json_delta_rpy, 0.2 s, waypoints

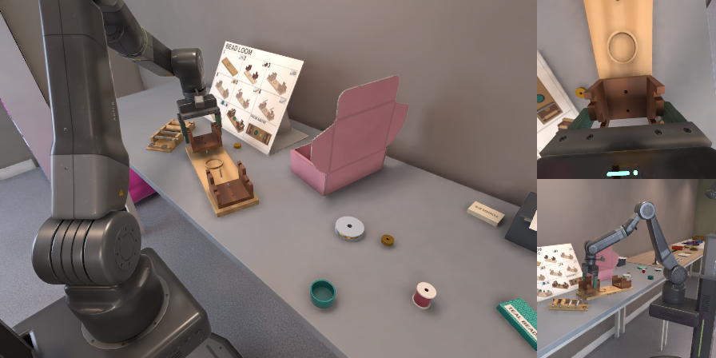R 478 317 76, 1 0 -100, -94 33 -1, 97. Base. Camera 54 -440 514, 55 59 -59, 72 -70 -3

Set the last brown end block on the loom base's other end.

{"arm": {"position": {"x": -1.0, "y": -0.2, "z": -7.4}, "grip": 0.77}}
